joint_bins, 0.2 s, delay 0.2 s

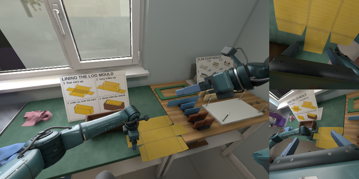R joints 73 107 -56 139 -68 49 19, 358 -277 1187, 58 49 -65, 36 -87 -33, 110. L joints 60 -2 -87 70 -120 85 -17, 421 -80 840, 0 1 -100, -100 -1 0, 96. Torso joints 469. Base. Camera 114 -21 1412, 78 -19 -59, -24 -97 0

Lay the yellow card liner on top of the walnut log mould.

128 128 128 128 128 128 128 255 127 128 128 127 128 127 128 223 128 128 128 128
